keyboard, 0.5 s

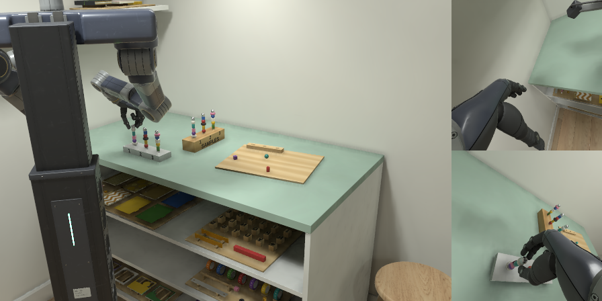R -410 562 1787, 0 100 0, 83 0 56, 19, tips 15 30 124, 24 64 125, 6 63 125, -10 40 65, -22 39 60. L -724 437 1651, 0 100 0, 17 0 -99, 96, tips 15 12 123, 21 -106 124, 4 -106 125, -13 -107 122, -28 -104 102. Base. Camera 683, -1 36 93, 100 2 0

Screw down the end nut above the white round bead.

R> d1 r1 w1 q34 z2
